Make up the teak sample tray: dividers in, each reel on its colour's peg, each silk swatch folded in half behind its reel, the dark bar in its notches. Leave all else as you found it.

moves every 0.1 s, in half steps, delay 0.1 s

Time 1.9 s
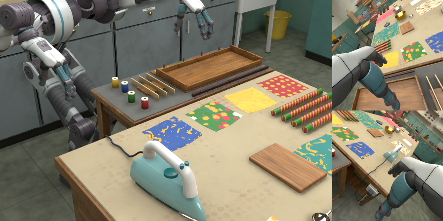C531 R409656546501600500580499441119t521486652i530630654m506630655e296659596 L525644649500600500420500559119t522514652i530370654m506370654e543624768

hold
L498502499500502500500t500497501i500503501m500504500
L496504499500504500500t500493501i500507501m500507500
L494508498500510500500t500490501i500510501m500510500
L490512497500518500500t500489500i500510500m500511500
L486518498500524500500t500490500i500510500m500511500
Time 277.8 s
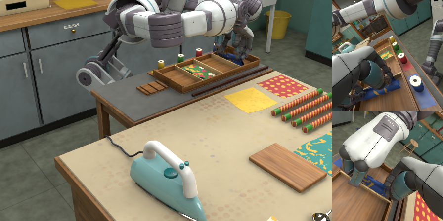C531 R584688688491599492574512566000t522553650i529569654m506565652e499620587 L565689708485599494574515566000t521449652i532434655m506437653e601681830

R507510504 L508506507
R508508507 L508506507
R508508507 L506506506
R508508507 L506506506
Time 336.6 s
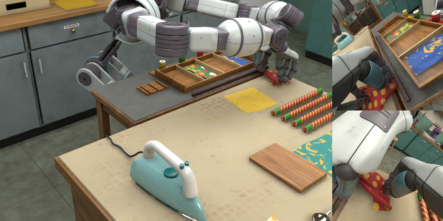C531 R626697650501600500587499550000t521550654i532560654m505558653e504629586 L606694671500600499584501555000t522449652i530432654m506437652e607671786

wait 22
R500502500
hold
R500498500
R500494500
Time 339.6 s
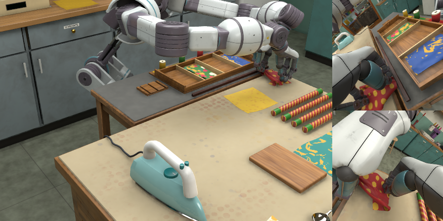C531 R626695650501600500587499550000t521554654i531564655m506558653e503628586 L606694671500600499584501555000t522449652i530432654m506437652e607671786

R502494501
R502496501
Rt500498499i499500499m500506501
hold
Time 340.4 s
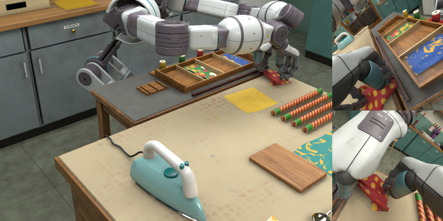C531 R626694650501600500587499550000t520552653i530565655m506564654e503628586 L606694671500600499584501555000t522449652i530432654m506437652e607671786

hold
Ri500499499m500501500
Rt501503499i500498499m501500500
hold
Rt501503499m500499500
hold
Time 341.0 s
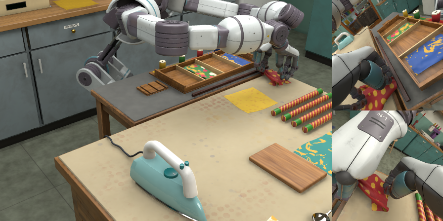C531 R626694650501600500587499550000t520551653i530565655m506563654e503628586 L606694671500600499584501555000t522449652i530432654m506437652e607671786

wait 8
R500500500499500502500t501501499i501500500m500501500
Rt501494500i501506500m500507500
R501498503498502506500t501487500i500512500m500508499
R503498503496504507500t500486500i500513500m500513500
R505498504495504511500
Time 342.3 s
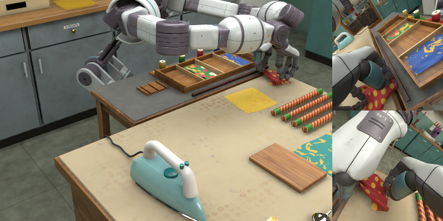C531 R626694650498600499587502549008t521543653i531573654m506570654e505627588 L606694671500600500584501555000t522449652i530432654m506437652e607671786

R505498504492504512500t500496500i500503500
R505498504492504512500
R503498503495504511500
R503502503495502509500t501501501i499499500
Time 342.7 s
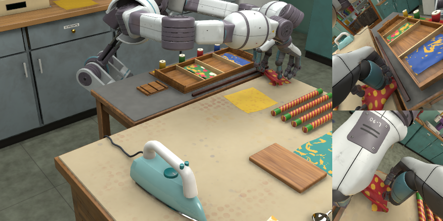C531 R627694651490599495588511546021t521537653i531579654m506578654e510623591 L606694671500600500584501555000t522449652i530432654m506437652e607671786

R503504503495502509500 L500500500
R503506503
R501504503497502503500
R500504500e501508498
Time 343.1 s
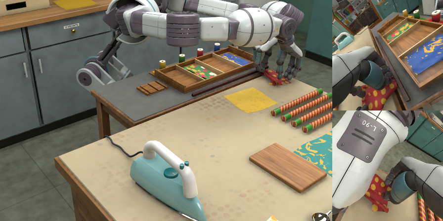C531 R627695651485599493588517544020t521538653i530578654m506578654e513622592 L606694671500600499584501555000t522449652i530432654m506437652e607671786

R500502500500500500500e503510499
Re500502500
Le502496501
hold
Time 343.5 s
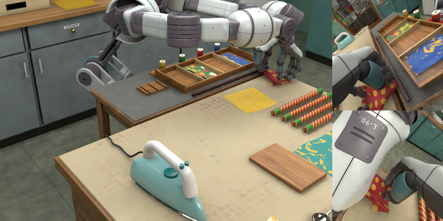C531 R627695651484598492588517544020t521538653i530578654m506578654e513623592 L606694671500600500584501555000t522449652i530432654m506437652e608671786

hold
hold
hold
R500504500
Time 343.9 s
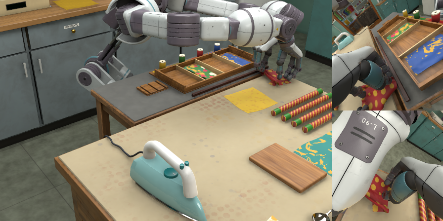C531 R627695651485598492588517544020t521538653i530578654m506578654e513622592 L606694671500600500584501555000t522449652i530432654m506437652e608670786

R500506500
R500508500
R500508500e499508497
Re501510498
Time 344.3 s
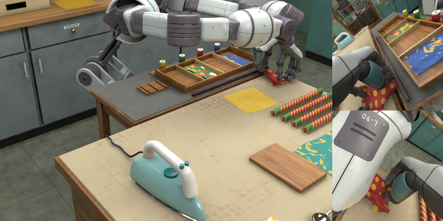C531 R627696651485599492588517544020t521538653i530578654m506578654e514623592 L606694671500600499584501555000t522449652i530432654m506437652e608670786

hold
hold
hold
hold
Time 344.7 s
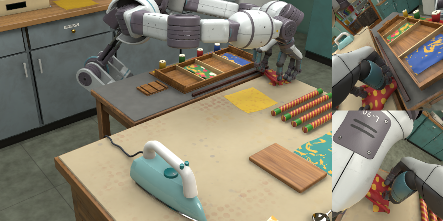C531 R627697651485598492588517544020t521538653i530578654m506578654e514624592 L606694671500600499584501555000t522449652i530432654m506437652e608671786

R499502497
hold
R497500497
R492500498
R490500497i500501500
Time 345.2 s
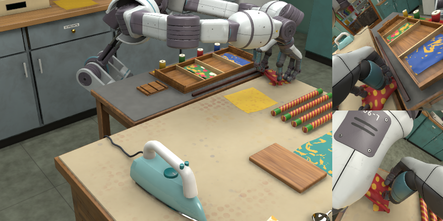C531 R627697651485599492588517544020t521538653i530578654m506578654e513624592 L606694671500600499584501555000t522449652i530432654m506437652e608671786

R491500495
R491500495
R491500495
R491500495
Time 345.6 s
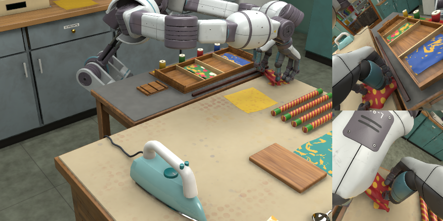C531 R625697650485599492588517544020t521538653i530579654m506578654e511624591 L606694671500600499584501555000t522449652i530432654m506437652e608671786

R491500495
R491502495
R491502495
R491500495
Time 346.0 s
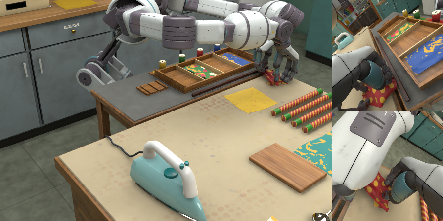C531 R623697649485599492588517544020t521538653i530578654m506578654e509624590 L606694671500600499584501555000t522449652i530432654m506437652e608671786

R492500498
R494500498
hold
hold
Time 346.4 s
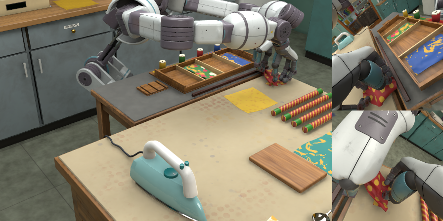C531 R622697648485599492588517544020t521538653i530578654m506578654e508624589 L606694671500600499584501555000t522449652i530432654m506437652e608671786

hold
Rt500497500i500503500m500503500
R498502499501500498500
R498502499502500494500
R497502497504500493500
R497502497505500491500
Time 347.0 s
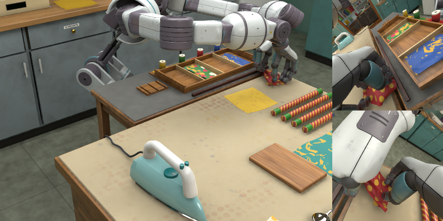C531 R621697648487599493588515544025t521535653i530580654m506581654e506625588 L606694671500600499584501555000t522449652i530432654m506437652e608671786

R496502499505500489500i500502501
R496502499505500489500
R497504497505500489500
R498504499505500489500
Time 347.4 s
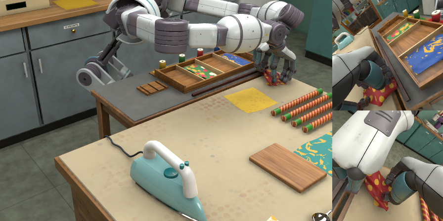C531 R621697648494600497589507545026t521535653i530582655m506581654e501627586 L606694671500600499584501555000t522449652i530432654m506437652e608671786

R496506499505500489500
R498506499505500491500i501500500
R498506499504500495500
R500508500
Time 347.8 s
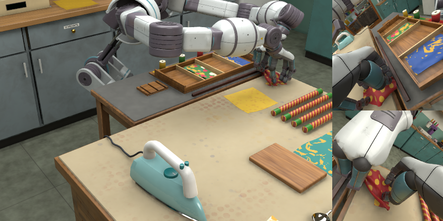C531 R621697648501600500589499545026t521535653i530581655m506581654e497629584 L606694671500600499584501555000t522449652i530432654m506437652e608671786

R500508500503500499500
Ri499500500
hold
R500510500
